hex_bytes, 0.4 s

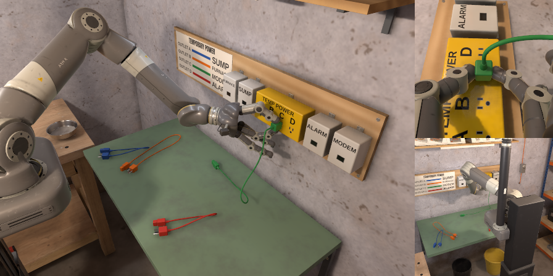R 203 528 841, 96 3 -27, -2 100 2, 18, tips 0 -22 175, 30 94 176, 0 19 177, -30 95 177. Camera 887, 0 57 83, 100 1 0

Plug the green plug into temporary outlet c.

7AB7F7857800800800FAC800800800800800800800800800800800800
